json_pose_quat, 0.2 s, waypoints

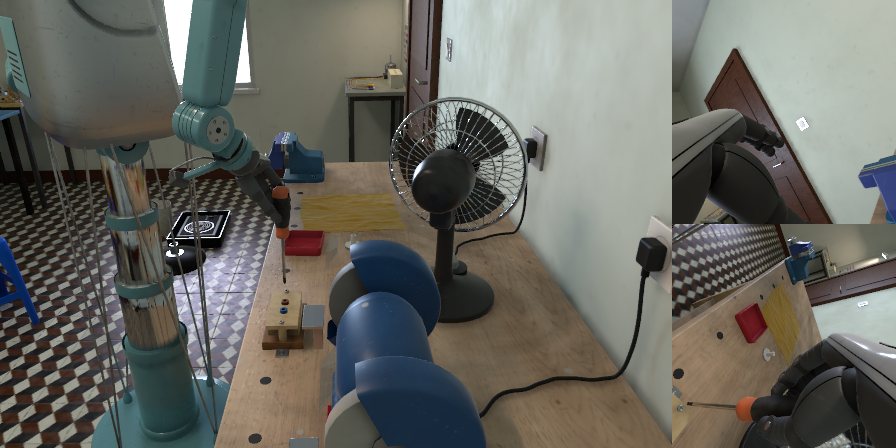R 107 -537 211, 36 -31 -88, 66 75 1, 22, tips 16 28 124, 21 64 125, 4 66 125. L 365 305 223, 71 -22 -67, -70 -10 -71, 96, tips 15 12 123, 21 -106 124, 4 -106 125. Base. Camera -335 -1312 577, 54 74 -41, 80 -60 -2
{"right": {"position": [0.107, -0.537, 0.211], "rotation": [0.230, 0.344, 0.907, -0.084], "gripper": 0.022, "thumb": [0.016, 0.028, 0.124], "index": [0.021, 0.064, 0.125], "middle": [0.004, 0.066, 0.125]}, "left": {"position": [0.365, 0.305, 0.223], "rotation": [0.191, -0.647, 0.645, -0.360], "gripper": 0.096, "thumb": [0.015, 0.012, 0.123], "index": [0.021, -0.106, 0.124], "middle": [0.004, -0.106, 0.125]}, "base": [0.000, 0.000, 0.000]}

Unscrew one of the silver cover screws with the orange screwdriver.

{"right": {"position": [0.110, -0.537, 0.212], "rotation": [0.203, 0.553, 0.796, -0.137], "gripper": 0.008, "thumb": [0.019, 0.048, 0.118], "index": [0.020, 0.051, 0.122], "middle": [0.004, 0.061, 0.123]}, "base": [0.000, -0.001, 0.000]}
